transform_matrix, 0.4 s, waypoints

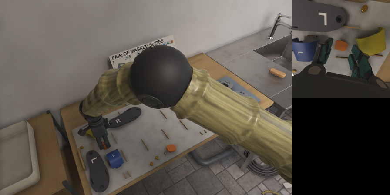R 836 -222 62, 0 0 -100, 67 -74 0, 56. Base. Camera 392 133 853, 33 -62 -71, -91 -41 -7
matrix: 0.739 0.673 0.001 0.836 0.673 -0.739 0.002 -0.222 0.002 -0.001 -1.000 0.062; gripper: 0.056
base: 0.000 0.000 0.000

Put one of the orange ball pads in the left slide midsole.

matrix: 0.745 0.667 0.001 0.836 0.667 -0.745 0.002 -0.221 0.002 -0.001 -1.000 0.032
